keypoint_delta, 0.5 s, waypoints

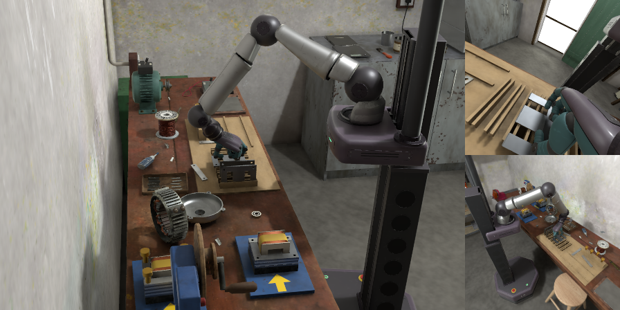R 4 948 1796, -4 97 25, 99 0 15, 27, tips 16 18 107, 16 76 108, 6 43 75, -10 40 66, -22 39 60. Base. Camera 994, 1 46 89, 100 -2 0

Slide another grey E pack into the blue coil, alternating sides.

R501519500495499500503499501t499500501i500500500m500500500r500500500l500500500 B500500500
